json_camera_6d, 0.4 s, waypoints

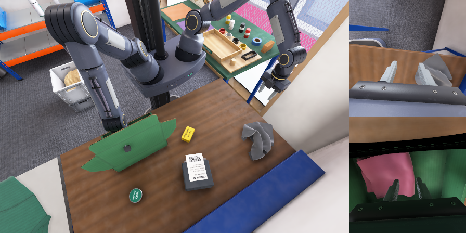R -215 133 775, 5 51 86, -86 45 -22, 40. L 465 -116 798, 4 52 85, 52 72 -46, 50. Base. Camera 784, -4 -52 -86
{"right": {"position": [-0.215, 0.133, 0.775], "rotation": [0.503, 0.730, -0.463, -0.863, 0.453, -0.224], "gripper": 0.040}, "left": {"position": [0.465, -0.116, 0.798], "rotation": [0.853, -0.462, 0.243, 0.521, 0.720, -0.458], "gripper": 0.050}, "base": [0.000, 0.000, 0.000]}

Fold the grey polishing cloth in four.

{"right": {"position": [-0.196, 0.080, 0.716], "rotation": [0.534, 0.712, -0.456, -0.844, 0.479, -0.241], "gripper": 0.040}, "left": {"position": [0.465, -0.116, 0.798], "rotation": [0.853, -0.461, 0.244, 0.521, 0.720, -0.459], "gripper": 0.050}, "base": [0.000, 0.000, 0.000]}
